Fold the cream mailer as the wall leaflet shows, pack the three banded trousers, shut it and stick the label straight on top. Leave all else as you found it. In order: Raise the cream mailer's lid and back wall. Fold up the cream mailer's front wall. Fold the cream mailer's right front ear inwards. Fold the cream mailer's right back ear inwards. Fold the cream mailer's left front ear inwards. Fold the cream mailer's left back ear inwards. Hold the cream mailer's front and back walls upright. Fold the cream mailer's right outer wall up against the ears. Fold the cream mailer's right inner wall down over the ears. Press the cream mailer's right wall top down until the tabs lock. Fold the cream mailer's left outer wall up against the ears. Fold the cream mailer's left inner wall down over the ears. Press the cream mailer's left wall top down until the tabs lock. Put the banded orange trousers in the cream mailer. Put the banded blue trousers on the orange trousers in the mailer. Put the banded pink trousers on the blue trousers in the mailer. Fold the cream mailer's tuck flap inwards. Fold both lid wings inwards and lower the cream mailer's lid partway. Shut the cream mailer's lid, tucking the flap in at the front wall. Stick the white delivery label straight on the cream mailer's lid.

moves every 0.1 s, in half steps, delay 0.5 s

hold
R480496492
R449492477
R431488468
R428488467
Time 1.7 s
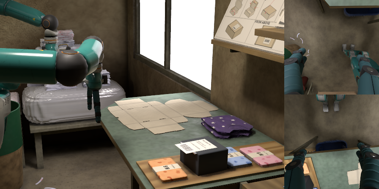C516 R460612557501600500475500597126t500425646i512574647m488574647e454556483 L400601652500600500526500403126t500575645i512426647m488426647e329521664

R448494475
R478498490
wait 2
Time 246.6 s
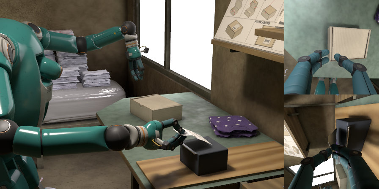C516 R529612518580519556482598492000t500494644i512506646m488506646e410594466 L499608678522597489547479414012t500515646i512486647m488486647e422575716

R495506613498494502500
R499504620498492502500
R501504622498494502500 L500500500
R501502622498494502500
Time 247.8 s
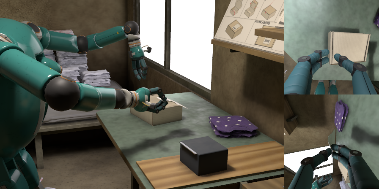C516 R521610592573522564480597489000t500494644i512506646m488506646e451575489 L500609679522597489547480414012t500515646i512486647m488486647e423575715

R459506606499500504500
R460506591498500502500
R468506569496500503500
R481504540
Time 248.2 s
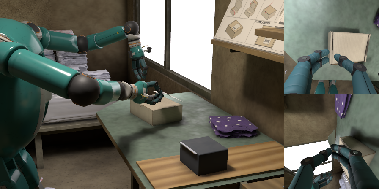C516 R517611619571524566479597487000t500494644i512506646m488506646e460578510 L500609679522597489547480414012t500515646i512486647m488486647e423575715

R491502516
hold
hold
L504502497
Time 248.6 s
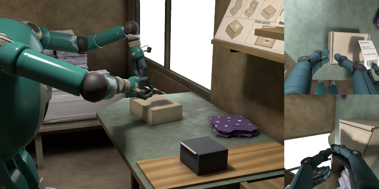C516 R509612639571526566477596486000t500494644i512506646m488506646e463580528 L500609679522597489547480414012t500515646i512486647m488486647e423575715

R502502502 L521506482
R506504501500500502500 L540510464
R506512501499500504500 L552516451
R502520500495500507500 L555524445
R498524500492500512500 L554530443
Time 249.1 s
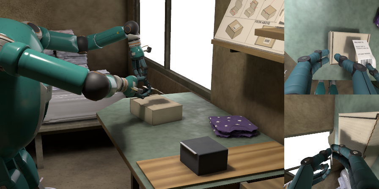C516 R508613641571527566477596486000t500494644i512506646m488506646e464581530 L500609679522597489547479414012t500515646i512486647m488486647e423575715

R500524502491500516500t500508496i500494497m500493496 L550534442
R502524502486500523500 L544540443
R502524500481500530500 L538544446
R502518502479500537500t500509496i500492497 L529538458
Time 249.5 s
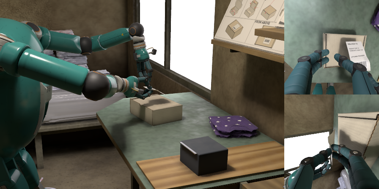C516 R509615641570529565474595485000t500494644i512506646m488505646e464581531 L510611671522597489547480414012t500515646i512486647m488486647e433576706

R502516502476500543500t500511495i500491496m500491496 L518532468e514518467
R500506502480500534500t500512494i500490495m500490495 L510526480505500503500
Rt500513494i500489495m500489495 L502526491512498508500
Rt500510495i500491496m500491496 L502522498516498509500
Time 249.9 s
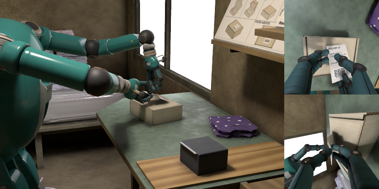C516 R509620641565544562461589477000t500494644i512507646m488506646e466573534 L520620658522597489547480414012t500515646i512486647m488486647e441578693

Rt500507497i500494498m500493497 L501524496518498509500
Rt500504498i500498499m500496498 L500522498513498506500m500497501
R502502500t500500499i500501500m500499499 Lm500496502
Rt500499500i500502500m500500499 L500518500
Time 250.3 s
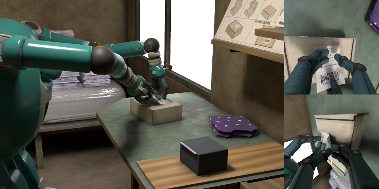C516 R509623641551567554441573465000t500494644i512507646m488506646e468560540 L524626652520598492547483413012t500515646i512486647m488486647e445579686

Rt500497500i500503500m500502499 L500518500500500502500m500495503
Rt500496500i500505500m500503500
Rt500491500i500508500m500507500 Lm500494504
Rt500492501i500507501m500509501
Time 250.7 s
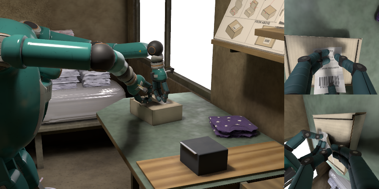C516 R509623641550568554440572465000t500493645i512506646m488508647e468560541 L524628652515599502549494413010t500515646i512486646m488489644e447577681

Rm500508500 Li500499501m500493504
Rm500506500
Ri500502500m500504499 Lm500492505
R498496500t500493500i500507500m500510499 Lm500491505
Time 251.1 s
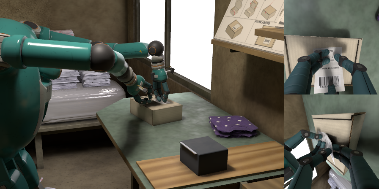C516 R509624641550568554440572465003t500490645i512510646m488510646e468560540 L524628652515599502549495413010t500515645i512486646m488489644e447577681

R496494499t500496500i500503500m500507499
R493492497t500491500i500508500m500512499 Lm500489506
R489490494t500495500i500505500m500510499
R487490494t500491500i500509500m500515499 Lm500488506
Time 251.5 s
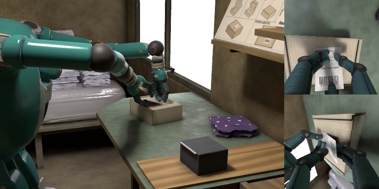C516 R509624641551568554440572465017t500483645i512516646m488518647e468560541 L524628652515599502549495413010t500515645i512486646m488489644e447577681

R485492495t500491500i500509500m500516498 Lm500487506
R485492495498498502500t500492500i500509500m500516498 Lm500486506
R484492493t500493500i500507500m500515498
R482492493t500493500i500508500m500513499 Li500500499m500486505
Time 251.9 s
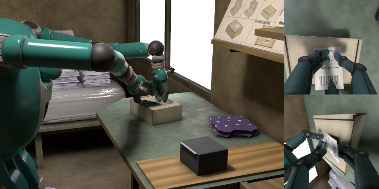C516 R509623641551567553441573466030t500476646i512522646m488525647e468560540 L524628652514599502549495413011t500515646i512486647m488489645e448577681

R491492494t500497500i500503500m500497501 Lm500485505
R489494494t500494500i500507500m500498502
R486494490t500497500i500503500m500495501 L499522504m500484505
R484492489t500495500i500505500m500500501
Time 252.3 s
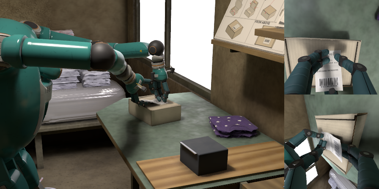C516 R507621640551568553441572465051t500467646i512532647m488538645e468558538 L524628651514599502549495413011t500515646i512486647m488489646e448577681

R481492487 Lm500483506
R477490486t500498500
R473490485 Lm500483506
R479492488 Lm500482506
